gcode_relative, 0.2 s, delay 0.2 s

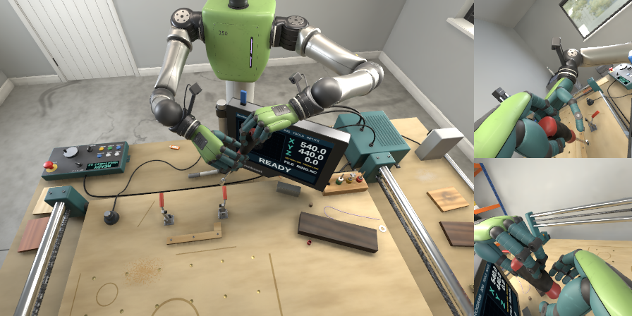R 637 100 354, -31 75 -59, 89 45 10, 44, tips 15 17 125, 21 76 125, 4 76 126, -12 77 122, -27 78 110. L 625 126 394, 23 -42 -87, -40 78 -49, 23, tips 16 -26 124, 24 -64 125, 7 -64 125, -10 -43 56, -22 -42 51. Camera 1066 165 884, -60 -10 -79, -16 99 -1

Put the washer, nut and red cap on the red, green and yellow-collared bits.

T1 G91 G1 X0.0 Y0.0 Z0.0 A0.0 B0.0 C0.0 S31.0
T1 M100 (thumb) 0.1 1.8 0.0
T1 M100 (index) 0.0 -1.3 0.0
T1 M100 (middle) 0.0 -2.1 0.0
T1 M100 (ring) 0.0 -2.7 0.0
T1 M100 (little) 0.0 -1.1 0.0
T2 G91 G1 X0.0 Y0.0 Z0.0 A0.0 B0.0 C0.0 S8.5
